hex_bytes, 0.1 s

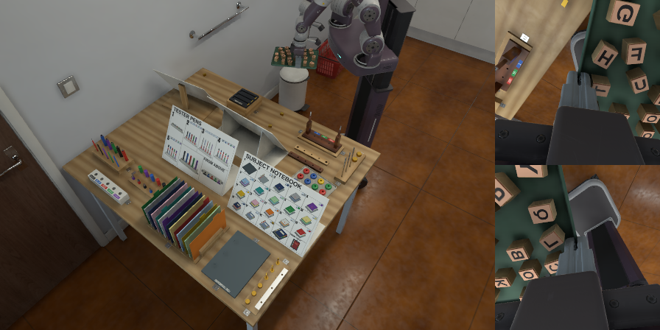R 273 1104 1742, 1 100 -1, 20 1 98, 3. L 230 1103 1580, 0 100 0, 20 0 98, 3. Base. Camera 1420, -2 77 64, 100 3 0

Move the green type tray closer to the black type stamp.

800800800800800800FFF800800800800800800FFF9166DD83C
